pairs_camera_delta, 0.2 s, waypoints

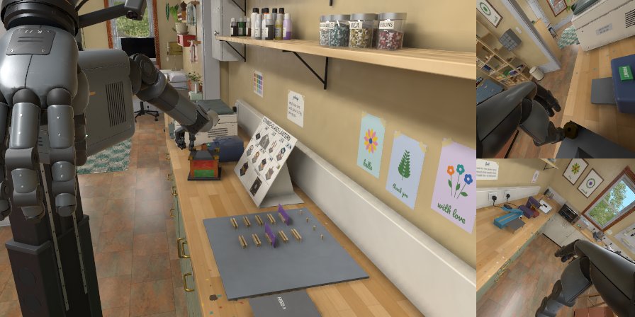R -161 15 357, 0 94 33, 19 32 -93, 96, tips 17 -13 122, 29 106 123, 6 107 125, -18 107 121. L -245 -56 1825, 1 94 33, 81 19 -55, 31, tips 13 -21 124, 25 -68 124, 6 -68 124, -13 -41 66. Base. Camera 660, 0 -95 -32

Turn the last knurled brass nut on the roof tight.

R: position x=+0 y=+0 z=+0 thumb thumb_x=+0 thumb_y=+0 thumb_z=+0 | L: position x=+0 y=-5 z=+12 rotation rx=+0.1 ry=+0.0 rz=+0.0 grip=-6 thumb thumb_x=+4 thumb_y=-7 thumb_z=-1 index index_x=+0 index_y=+0 index_z=+0 middle middle_x=+0 middle_y=+1 middle_z=+0 ring ring_x=+0 ring_y=+0 ring_z=-1 | base forward=+0 left=+0 turn_left=+0.1
